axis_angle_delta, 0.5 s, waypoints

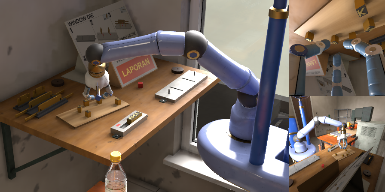R 544 317 80, 37 -37 -85, 91 33 25, 30, tips 0 -23 147, 20 11 146, -20 12 146. Base. Camera -629 1480 911, 56 -69 -45, -77 -64 2

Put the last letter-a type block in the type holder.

position: 6.9 0.2 -1.6; rotation: 0.11 0.02 0.99 15.7; gripper: 3.0; thumb: 0.0 -0.1 0.0; index: 0.0 0.0 0.0; middle: 0.0 0.0 0.0
base: 0.0 0.0 0.0
